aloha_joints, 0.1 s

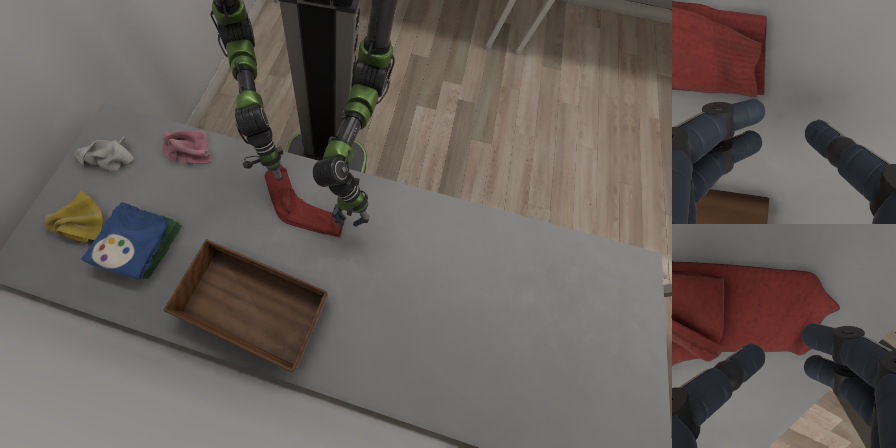R joints -26 -11 106 10 -67 163, 379 -57 867, -14 -9 -99, -73 -66 17, 24, tips 0 -21 146, 12 20 146, -12 20 146. L joints -7 2 94 -41 -90 -84, 514 241 882, 18 -1 -98, 4 100 0, 26, tips 0 22 146, 12 -21 147, -12 -21 147. Torso joints 738. Base. Camera 870 273 1835, -33 -7 -94, -22 97 1
[-0.125, 0.028, 1.643, -0.709, -1.563, -1.458, 0.21, 0.000, 0.022, 0.146, 0.012, -0.021, 0.147, -0.012, -0.021, 0.147, -0.458, -0.194, 1.859, 0.175, -1.161, 2.844, 0.19, 0.000, -0.021, 0.146, 0.012, 0.020, 0.146, -0.012, 0.020, 0.146, 0.738, 0.000, 0.000, 0.000]

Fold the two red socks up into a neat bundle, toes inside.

[-0.125, 0.028, 1.643, -0.710, -1.563, -1.458, 0.21, 0.000, 0.023, 0.146, 0.012, -0.021, 0.147, -0.012, -0.021, 0.147, -0.453, -0.319, 1.925, 0.181, -1.006, 2.837, 0.19, 0.000, -0.021, 0.146, 0.012, 0.020, 0.146, -0.012, 0.019, 0.146, 0.738, 0.000, 0.000, 0.000]
